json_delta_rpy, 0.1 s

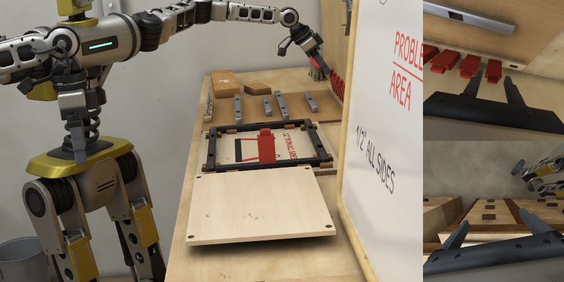R 359 -301 158, 0 0 -100, -77 64 1, 110. L 309 764 103, 42 31 -85, -60 80 0, 48. Base. Camera 1305 -1032 492, -62 73 -28, 78 62 -10

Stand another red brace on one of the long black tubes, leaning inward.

{"left": {"position": {"x": 0.8, "y": 1.0, "z": -1.8}}}
